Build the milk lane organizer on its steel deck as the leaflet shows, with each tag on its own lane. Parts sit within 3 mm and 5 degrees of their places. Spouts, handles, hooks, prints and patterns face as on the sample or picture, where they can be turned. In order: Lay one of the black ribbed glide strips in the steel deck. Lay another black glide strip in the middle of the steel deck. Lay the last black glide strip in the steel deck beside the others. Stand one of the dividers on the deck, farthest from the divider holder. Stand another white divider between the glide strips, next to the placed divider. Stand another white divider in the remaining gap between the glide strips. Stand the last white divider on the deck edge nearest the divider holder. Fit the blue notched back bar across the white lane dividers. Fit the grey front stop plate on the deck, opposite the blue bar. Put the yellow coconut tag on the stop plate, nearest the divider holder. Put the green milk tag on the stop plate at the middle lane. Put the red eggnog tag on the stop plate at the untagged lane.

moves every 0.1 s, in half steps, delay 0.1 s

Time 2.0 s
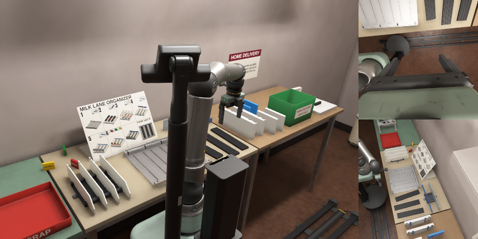C527 R567653557500600500579500561110e524583478

hold
B500497500
B500489500
B500477500
B500466500
B500456500
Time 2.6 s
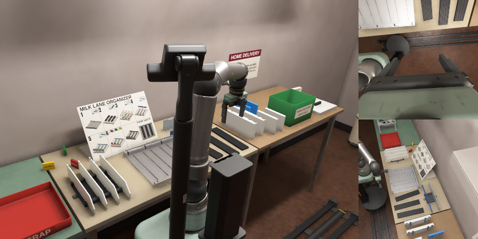C527 R573653561500600500579500561110e528583481

B500449500
B500442500
B500438500
B500435500
B500435500
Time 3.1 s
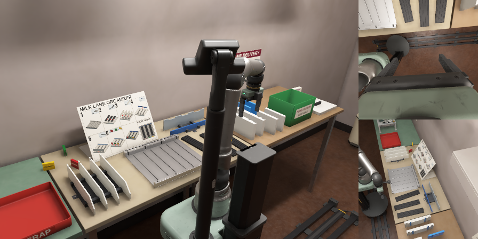C527 R597653580500600500579500561110e551583499

B500437500
B500441500
B500446500
B500453500
B500461500
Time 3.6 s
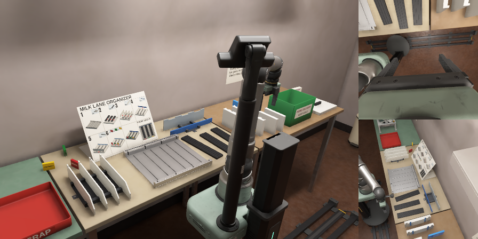C527 R623653600500600500579500561110e578583520

B500471500
B500482500
hold
hold
hold
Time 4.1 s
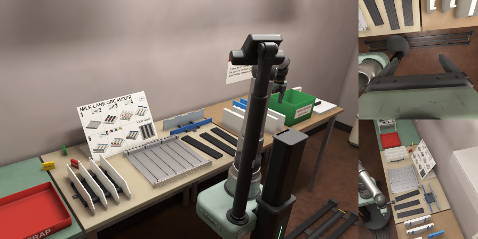C527 R632653607500600500579500561110e589583528

hold
hold
hold
R489500509500500500470
R478500521
R457500540
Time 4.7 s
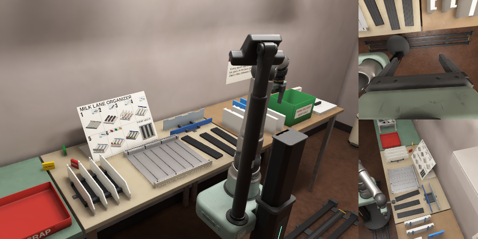C527 R631653607500600500579500561106e588583528

R438500554
R424500566500502500500
R420502571
R419506572
R420516571
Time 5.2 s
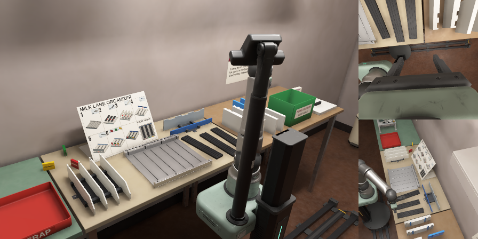C527 R614653623500600500579500561080e586585537

R427538566
R437560559500502500500
R449580546
R459594535501502501500
R470600526
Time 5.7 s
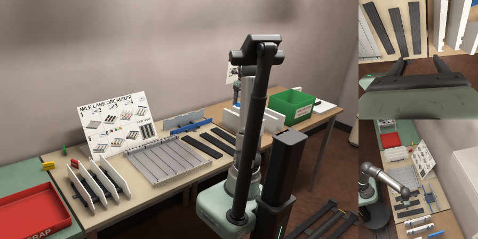C527 R597664638500600499580500560080e582590552

R477604522
R484606515501502499500
R488606510
R490606507
R495602506
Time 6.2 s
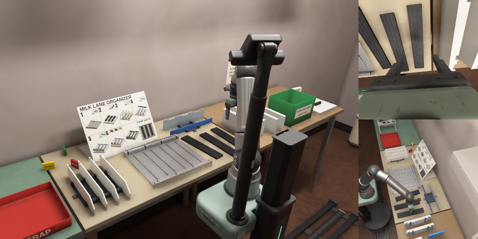C527 R589695645501600500581500559080e580597564

R499586501
R500568500
R500546500500502500500
R500526500
R500510500
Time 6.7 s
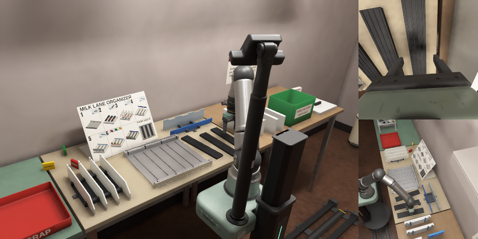C527 R588717646500600500581500558080e579604574

hold
hold
R500500500
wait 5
R499512499
R500526497
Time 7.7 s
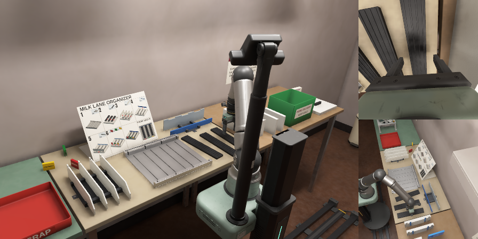C527 R588718646500600500581500558080e579604575

R500538497
R500540500501500501500
R499532501
R500520500
R500510500
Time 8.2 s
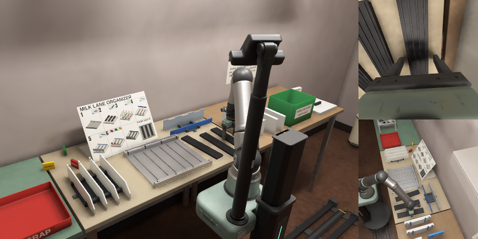C527 R588728645500600500581500558080e580608578

hold
hold
hold
R500500500500500500460
R500500500500500500460
R500500500500500500460
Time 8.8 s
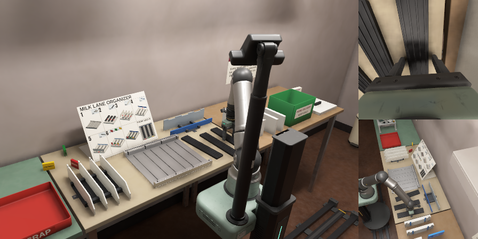C527 R588729645500600500581500558058e580609579

R500500500500500500490
R500494500500500500490
R500486500500500500490
R493472496
R481456488
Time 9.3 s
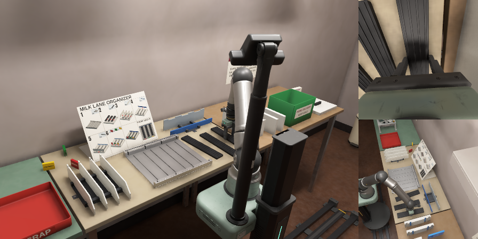C527 R588727645500600500581500558055e580608578

R462448473
R442454457497500500500
R426466447
R419478443
R416486441499498499500
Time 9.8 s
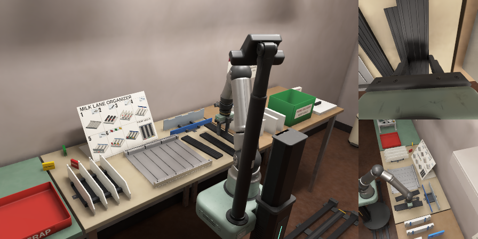C527 R574715635500600500582500558055e574599567

R416492441
R417494442
R419496441
R417500439497498500500
R416502441
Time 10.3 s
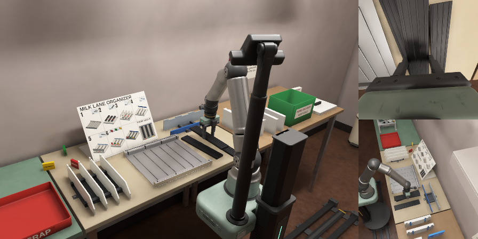C527 R551714619501600499581500559055e566593556

R417502442
R419502441499500499500
R420504445
R426506447
R439508457
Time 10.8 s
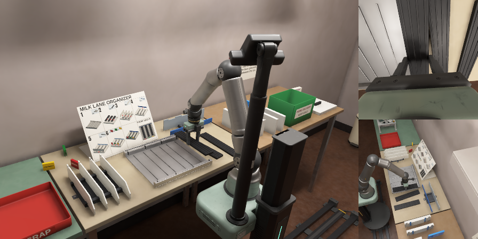C527 R528715603502600498581500559055e559592549

R452508466
R468510478
R483510489
R493508496
hold
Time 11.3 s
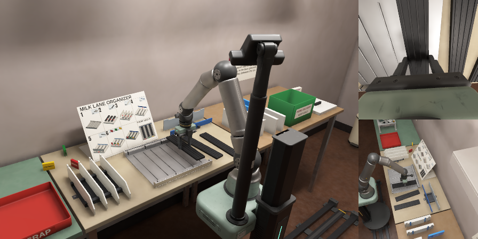C527 R518717596502600498581500559055e554593547

hold
R500500500
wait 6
R500502500
R500506500
R500508500500498500500
R500510500
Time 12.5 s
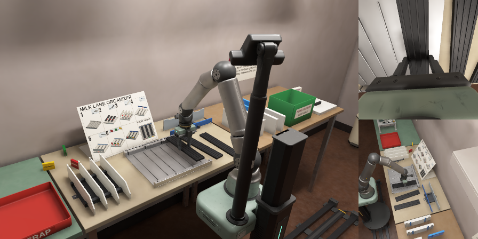C527 R518718596502600498580500559055e553593547

R500510500
R500508500
R499506501
R496506504
R496508504
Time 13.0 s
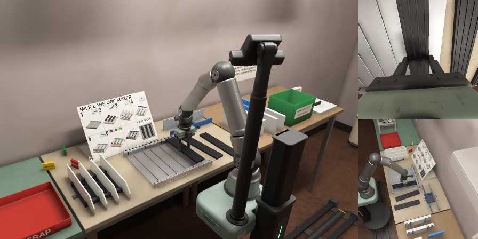C527 R518721596502600498580500560055e552594549

R499508501
R500508500
R500510500
R500510500
R500510500501500501500
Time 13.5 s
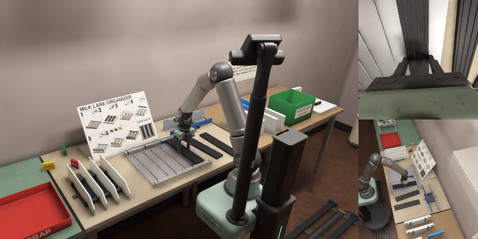C527 R517723597501600498580500560055e551595550

R500510500
R500510500501500501500
R500508500501500501500
R501506499501500501500
R501506499501500501500
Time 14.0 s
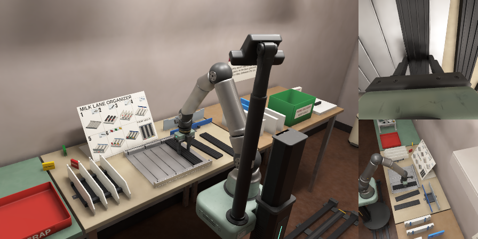C527 R517726597500600499580500560055e550596551

R500506500
R500506500
hold
hold
R500500500500500500500
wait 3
R500500500500500500525
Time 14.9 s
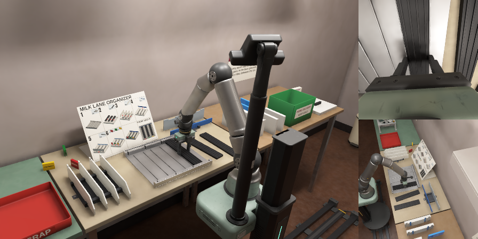C527 R518727596500600500580500560055e550596551

hold
hold
hold
R500498500
R500492500
R501482501
